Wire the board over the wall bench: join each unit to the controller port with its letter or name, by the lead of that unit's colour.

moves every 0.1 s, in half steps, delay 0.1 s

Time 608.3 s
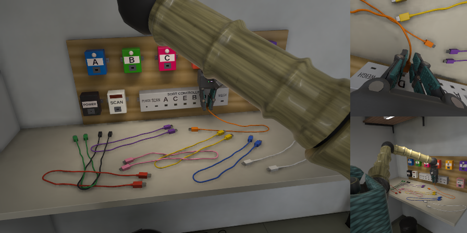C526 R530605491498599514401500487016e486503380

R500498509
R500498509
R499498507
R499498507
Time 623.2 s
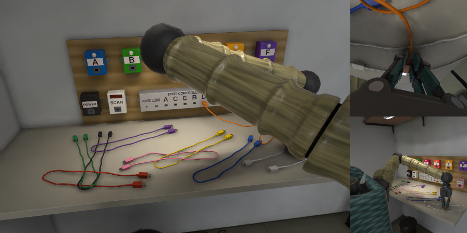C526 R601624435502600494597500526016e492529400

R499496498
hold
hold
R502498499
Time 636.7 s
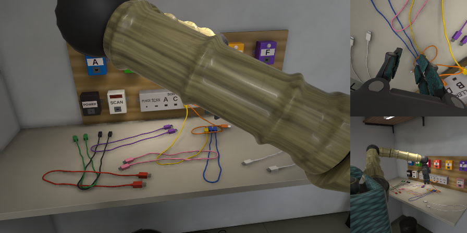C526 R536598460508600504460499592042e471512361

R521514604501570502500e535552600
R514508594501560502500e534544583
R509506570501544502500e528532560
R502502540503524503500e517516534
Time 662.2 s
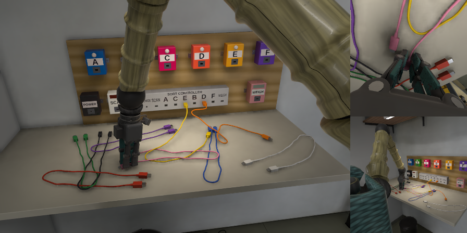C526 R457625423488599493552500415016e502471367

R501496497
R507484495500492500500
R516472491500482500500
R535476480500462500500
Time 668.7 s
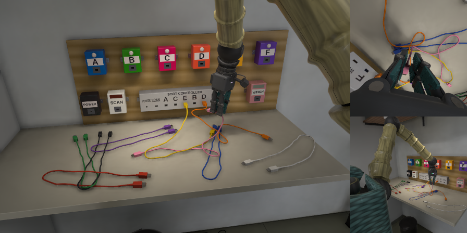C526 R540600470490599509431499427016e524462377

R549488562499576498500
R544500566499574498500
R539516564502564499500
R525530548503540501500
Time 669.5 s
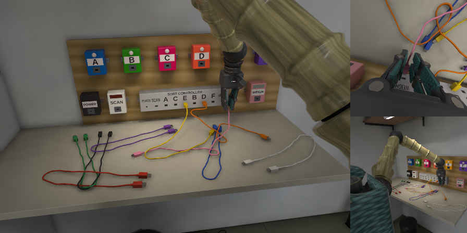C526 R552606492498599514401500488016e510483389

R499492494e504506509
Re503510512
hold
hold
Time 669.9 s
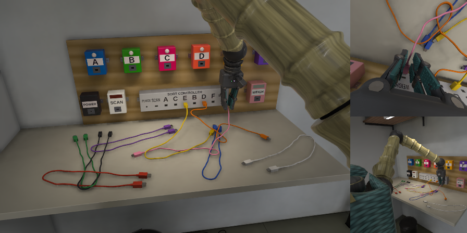C526 R551605492498599514401500488016e510481388

hold
hold
hold
hold
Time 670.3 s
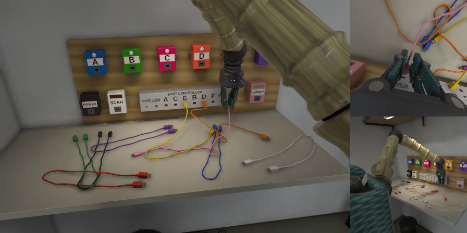C526 R551604491498599514401500488016e510482388

R501506506
R500506511
R498506512
R495500509502500499500
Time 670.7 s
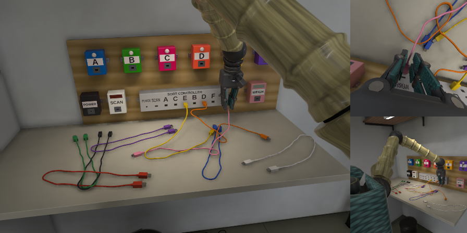C526 R551606492498599514401500488016e510484390

R495496504
R496494502
R497492503
R497492503
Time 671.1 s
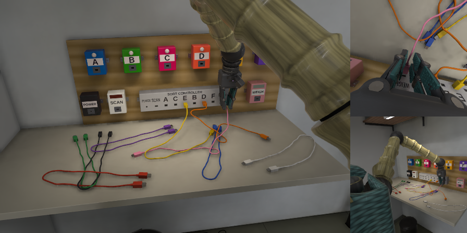C526 R551606494499599514401500488016e510484390

R497494508
R498498512
R500502515503498501500
R500502520
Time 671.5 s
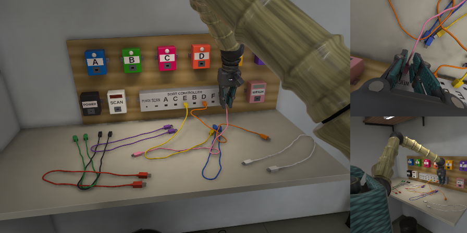C526 R550605495499599514401500488016e510486392

R499504522
R497504523
R496504521
R497504523
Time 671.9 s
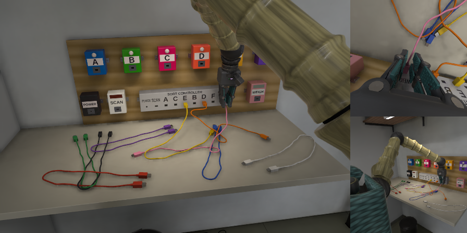C526 R550605497498599514401500488016e511486393

R499502503500500500500
R499504503503500501500
hold
hold
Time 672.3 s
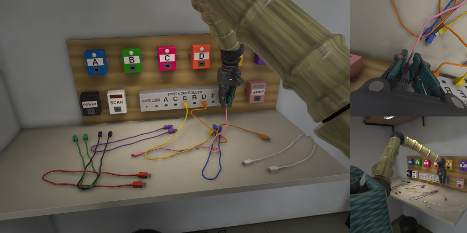C526 R550605497498599514401500488016e512485393

hold
hold
R498502501502500499500
hold
R499502498
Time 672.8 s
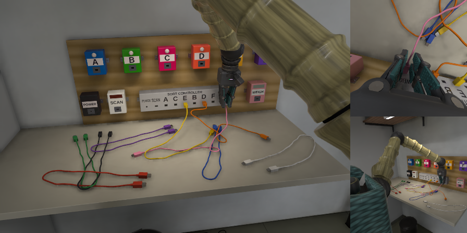C526 R550605497498599515401500488016e512486393

hold
hold
hold
R499500498500500500526
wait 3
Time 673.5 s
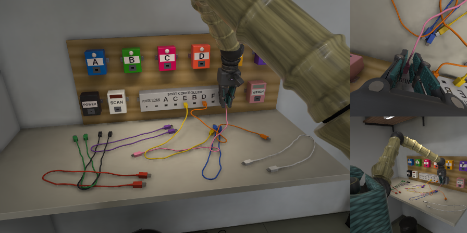C526 R550605497498599515401500488016e511485393

hold
hold
hold
hold
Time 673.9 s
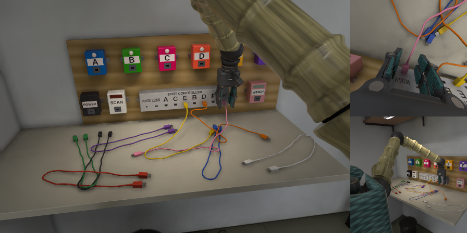C526 R550605497498599515401500488042e511485393

R502488495
R503468486
R502450480
R502438475e491474469
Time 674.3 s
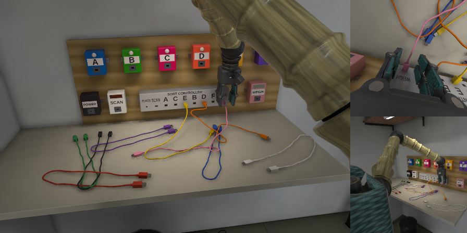C526 R550602496498599515401500488042e511483391

R501434462500504500500e484476463
R499438446500510500500e480478459
R495452424497520499500e468486451
R490476396496534500500e449500442
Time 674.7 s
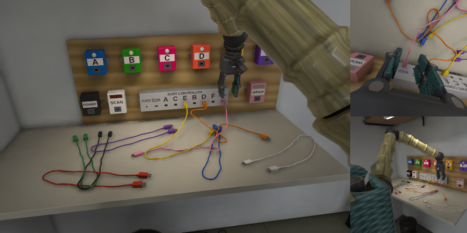C526 R550588485499599515400500495042e506474376

R474506385494546501500e432522442
R452534394492552501500e423546453
R435558419490552502500
R427576451490548502500
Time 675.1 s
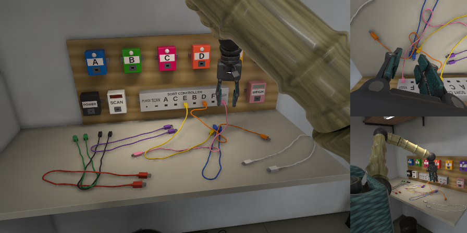C526 R543591464502599511404499527042e494476363

R435578480492540501500
R450562491494528501500e461550495
R468528487496516502500e477530497
R486504487e492512501
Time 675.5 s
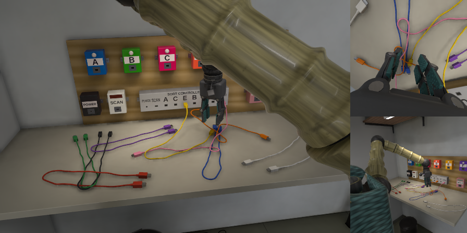C526 R531605459504600505414501551042e482489360

R498494490501502502500
hold
hold
hold
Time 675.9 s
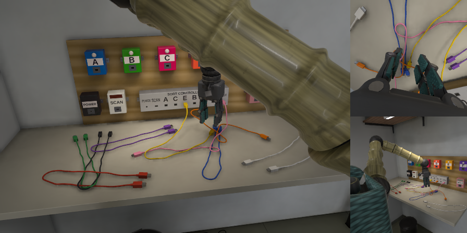C526 R529604457503600506415500552042e481490359

hold
hold
R499494494
R500492491
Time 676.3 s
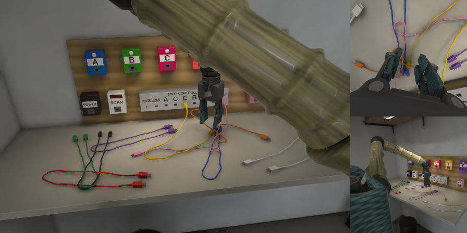C526 R530606458503600505415500552042e481490359

hold
R500498500
hold
hold
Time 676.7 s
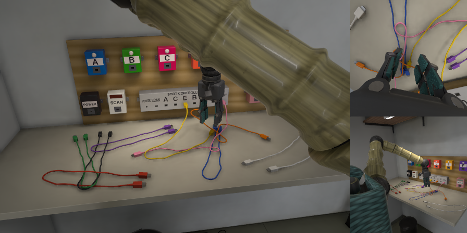C526 R530605458503600505415500552042e481490359

R497516499498500501471
R493536505497498503500
R490560511495498504500e506524539
R488570514493498505500e504532544
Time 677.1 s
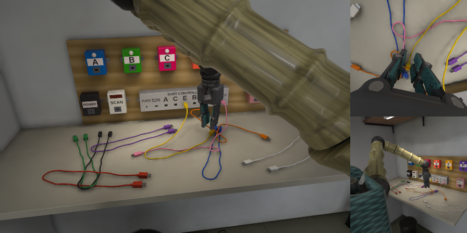C526 R528612459501600503414500552013e482493364

R492564506
R496550502498500501500
R499534498
R499524498
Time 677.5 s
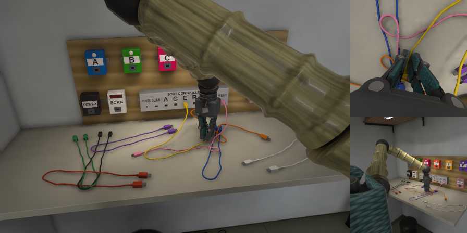C526 R527624460500600500414500551013e483498371

R499514498
hold
hold
hold
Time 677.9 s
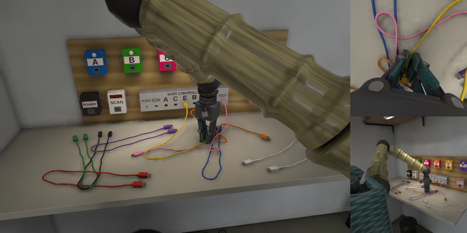C526 R527626460500600500414500551013e483499372

R502498499
hold
R503500501
hold
R500500500
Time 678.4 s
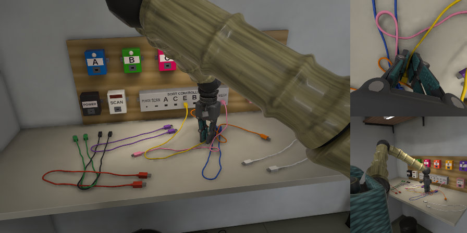C526 R527626461500600500414500551013e483499372

hold
hold
R502498499500500500487
hold
hold
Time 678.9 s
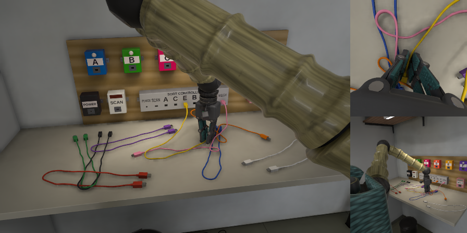C526 R527626461500600500414500551013e483499372

hold
hold
hold
R497498497
R485494491501496502500e494498487
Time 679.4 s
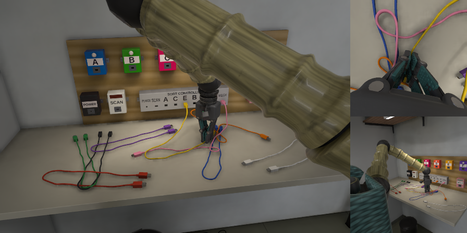C526 R527626461500600500414500551004e483499372

R473490483501490502500
R460490478500486500500
R452492475500484500500
R458496479500486500500
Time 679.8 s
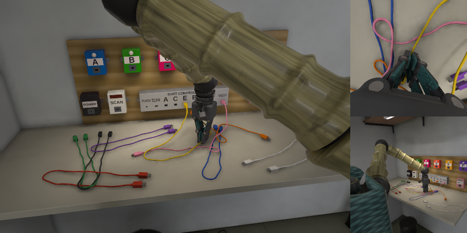C526 R522625458500600501411499546004e481498368

R469498485500490500500e486502478
R483500492e491504489
R494500496498498501500
R499498498
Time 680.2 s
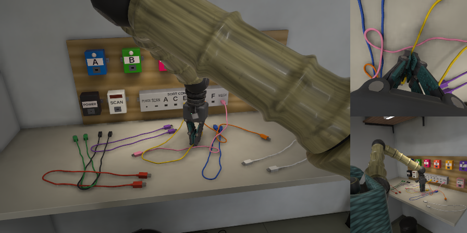C526 R515625455500600501408500539004e479497363

hold
hold
hold
R499498498
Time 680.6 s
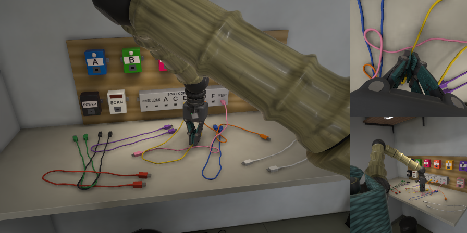C526 R515625454500600500408500539004e479497363

hold
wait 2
R499500498502500499532
hold
R499498498500500500500
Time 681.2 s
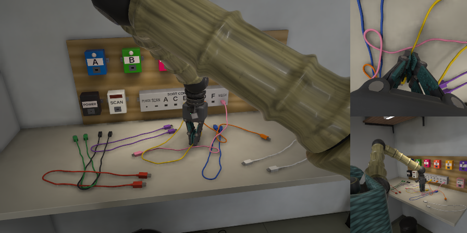C526 R515625454500600500408500539005e479497363

hold
hold
hold
R503498507502500499500
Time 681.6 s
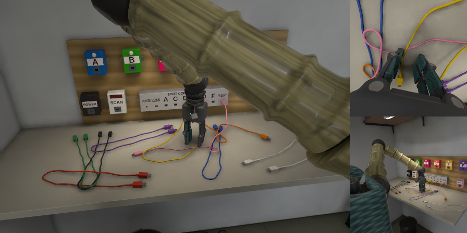C526 R515625454500600500408500539036e479497363

R512500523506500498500
R516502532507500497500
R516506532507500497500
R510504522506500498500
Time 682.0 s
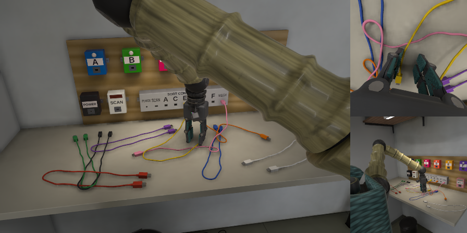C526 R516625459501600503408500539036e479498365

R504500509e496510502
hold
hold
hold
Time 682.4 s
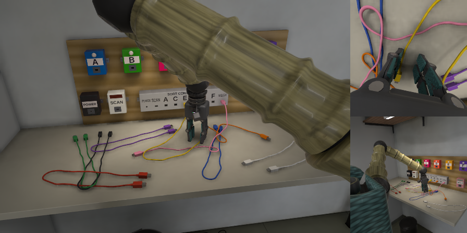C526 R518626462502600505408500539036e479500366

hold
R512498497500500500510
R523498497
R525498509
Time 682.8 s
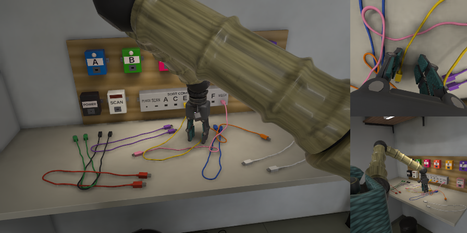C526 R519626461502600505408500539046e479500366

R520500522
R516500528
R514500527e505512522
R509498516
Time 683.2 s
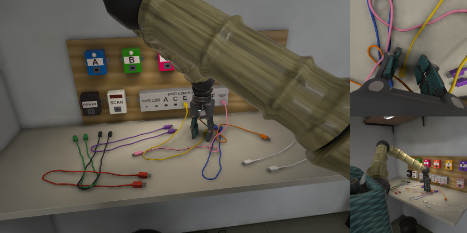C526 R523626466502600505408500539046e482500371

hold
hold
hold
hold
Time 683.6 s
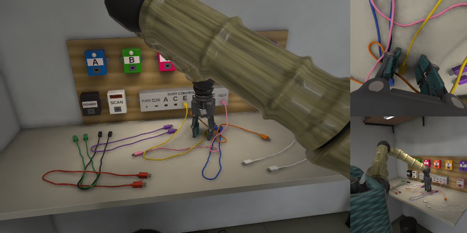C526 R524626468502600505408500539046e482501373

hold
hold
hold
hold
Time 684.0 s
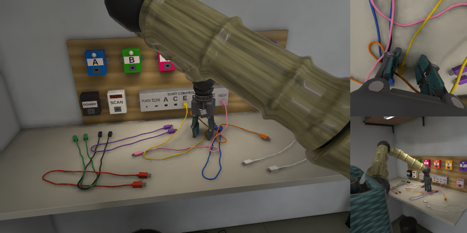C526 R524626468502600505408500539046e482501373

hold
hold
hold
hold
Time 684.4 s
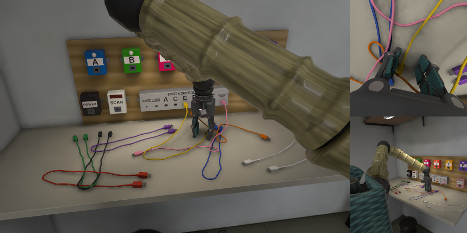C526 R524626468502600505408500539046e482501373

R508500499502500499481
R517500499
hold
R506498499
